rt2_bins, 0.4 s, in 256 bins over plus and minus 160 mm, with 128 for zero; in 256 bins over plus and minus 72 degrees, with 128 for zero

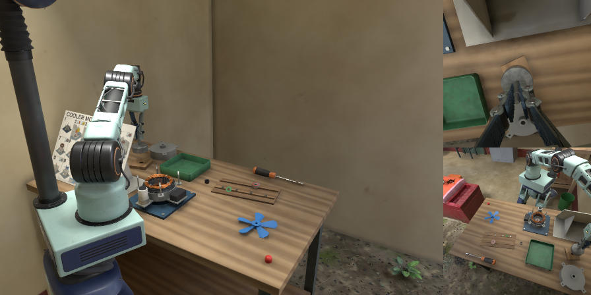R 376 600 152, 0 0 -100, -50 87 0, 11. Base. Camera -184 -870 742, 52 76 -39, 82 -57 0

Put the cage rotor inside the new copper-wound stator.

0 125 108 197 128 128 128 255 128 128 128
